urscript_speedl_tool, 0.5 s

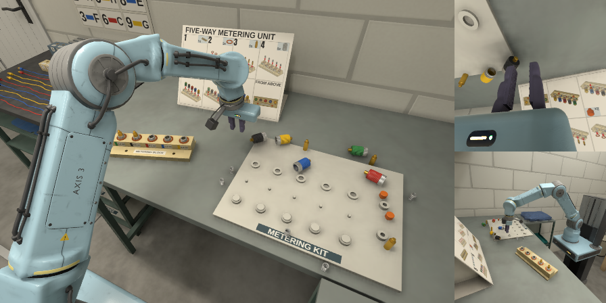R -5 494 609, 4 99 11, -91 -1 42, 20. Base. Camera 599, -4 70 71, 100 5 0

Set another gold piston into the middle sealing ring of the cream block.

speedl(in_tool([-0.080, -0.249, 0.013, 0.01, -0.08, -0.01]), a=5)
rq_move(184)
set_base([0.000, 0.000, 0.000])
